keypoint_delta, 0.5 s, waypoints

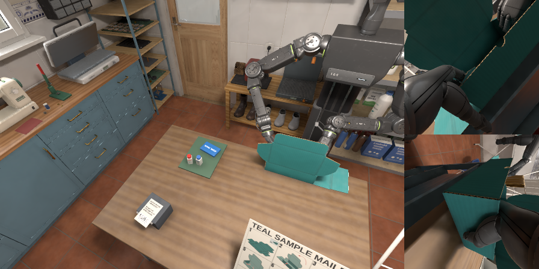R 288 956 728, -40 72 -56, 88 13 -46, 4, tips 13 31 104, 17 48 105, 4 48 104, -10 47 102, -24 45 92. L 527 943 707, -15 97 -18, 62 23 75, 81, tips 13 10 103, 17 -90 104, 3 -90 105, -11 -90 103, -23 -88 86. Base. Camera 1832, -6 71 70, 100 9 0

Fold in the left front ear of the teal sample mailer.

R502512503502498495494497499t503527487i499487494m500495498r501496499l500500500 L486493520506499508505507506t500500500i501501501m500500500l500500500 B500500500
